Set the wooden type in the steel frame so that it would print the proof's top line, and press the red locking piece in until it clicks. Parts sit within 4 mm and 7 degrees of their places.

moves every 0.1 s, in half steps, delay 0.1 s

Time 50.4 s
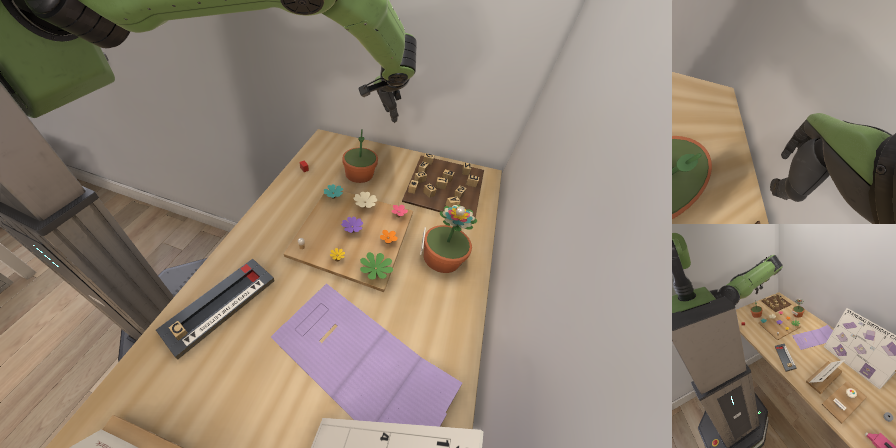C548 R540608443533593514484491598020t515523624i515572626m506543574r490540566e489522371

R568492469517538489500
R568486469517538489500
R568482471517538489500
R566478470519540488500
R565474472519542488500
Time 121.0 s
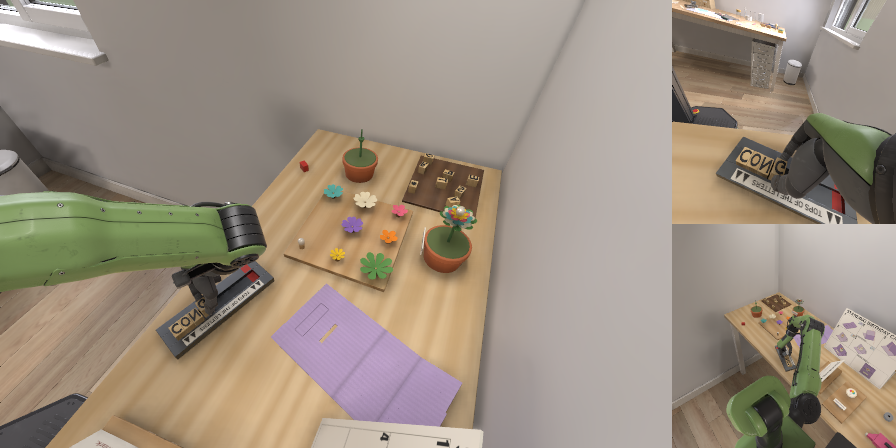C548 R438634323489595471428512568012t515527624i516564625m507544565r490542558e418547284

R497504503
R497504503
R497502503
R497502501500500500500
R498502499503500499500
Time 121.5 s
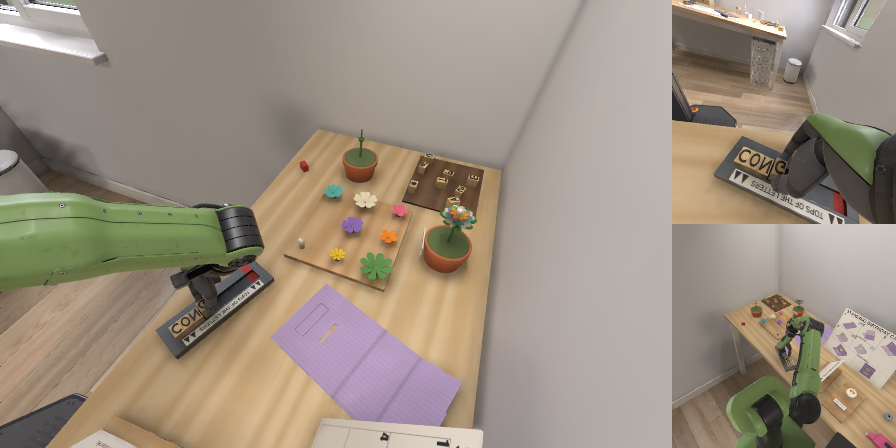C548 R437635323489595472428512568012t515527624i516564625m507544565r490542558e418547284

R499504497506500500500
R498504495506500500500
R498506493508500501500
R498506493508500501500
hold
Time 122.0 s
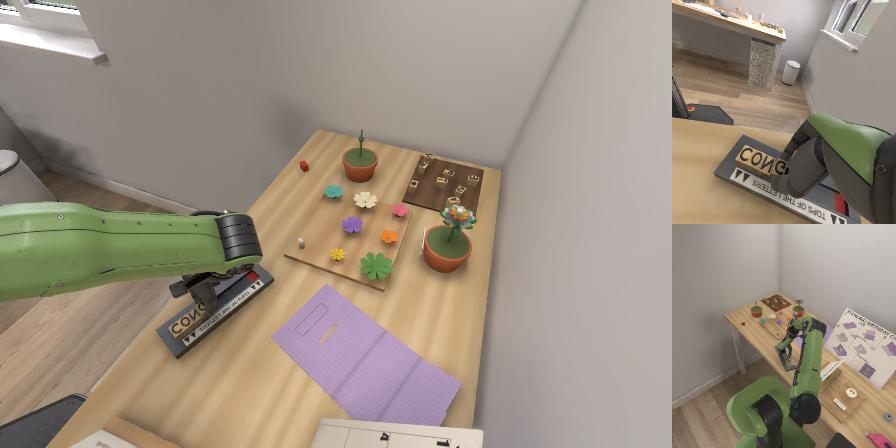C548 R437636322489597477428508569012t515527624i516564625m507544565r490542558e419547280

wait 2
Rt501504499i500497499
Rt500501500i500501500
Rt500498500i500501500
Rt500497500i500502500
Rt500496500i500504500
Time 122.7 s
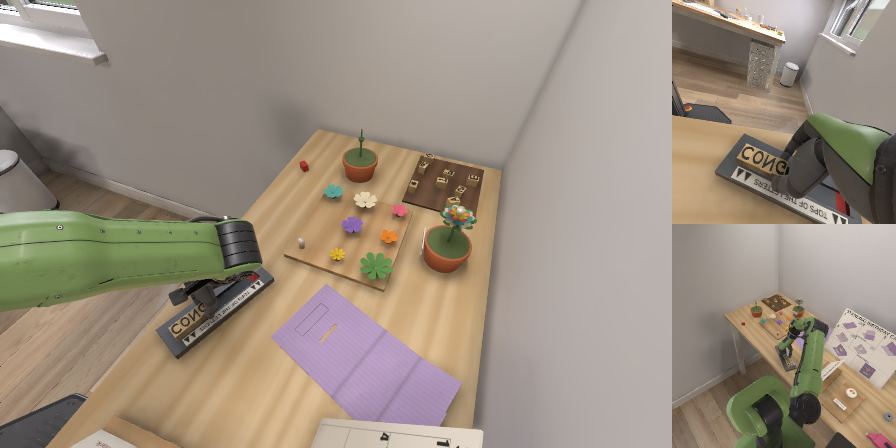C548 R437636322489597478428507569014t515526624i515565625m507544565r490542558e419547280

hold
Rt500499500i500504500
hold
Ri500503500
R500496500
R500492500501500503500
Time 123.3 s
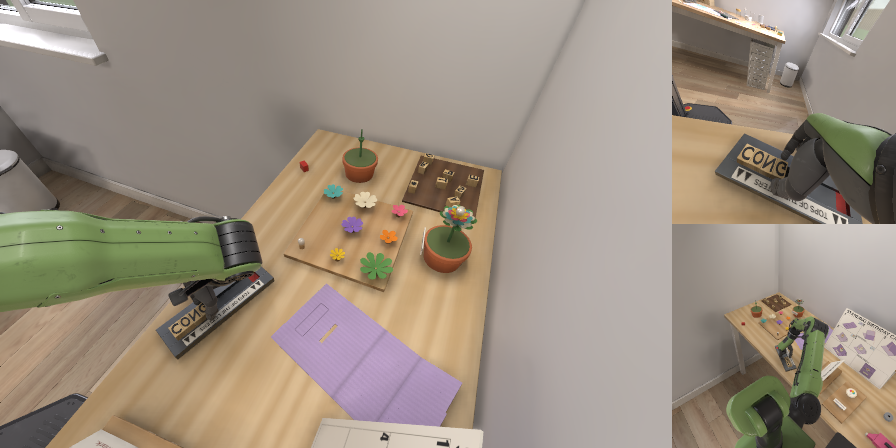C548 R437636322489597478428507569019t515523624i515570625m507544565r490542558e419547280

R500490500m500500503r500499502
R500490500m500499506r500499505
R500490500499500502500m499500506r500499506
R500490500499500502500m499500505r500499505
R500490500499500502500m500500504r500499503
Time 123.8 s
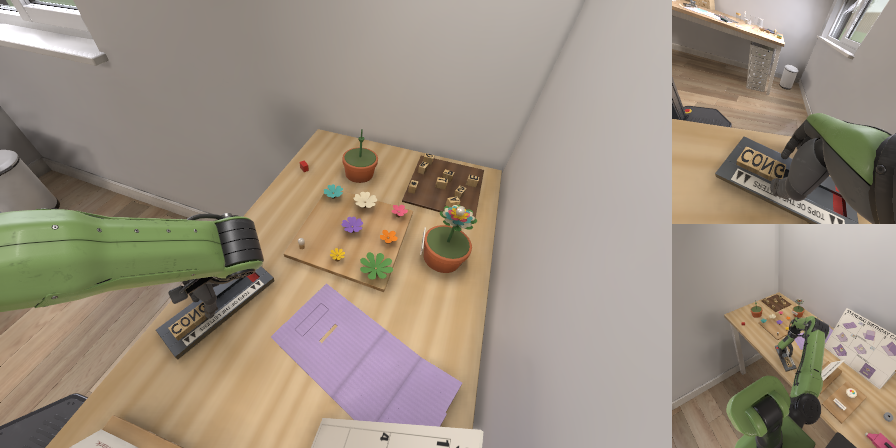C548 R437634322487597479428506569020t515523624i515571625m506544571r490541563e419546279

R498490499m500500502r500500502
R498490499499500502500m500500502
R498492499m500500501r500500501
R500492500501500503500
R502492501
